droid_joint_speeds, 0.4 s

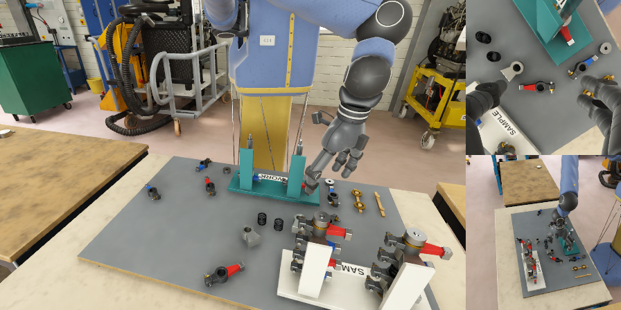R joints 109 6 -123 77 -70 32 33, 841 27 157, -15 -5 -99, -57 82 5, 102, tips 0 -63 176, 15 62 178, -15 62 178. Torso joints 689. Base. Camera 1342 -214 525, -86 0 -51, 1 100 -1

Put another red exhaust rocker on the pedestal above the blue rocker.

[-0.23, -0.39, -0.32, -0.60, -0.10, 0.26, -0.69, 0.33, 0.000, 0.000, 0.000, 0.000, 0.000, 0.000, 0.000, 0.000, 0.000, 0.000, 0.000, 0.000, 0.000]
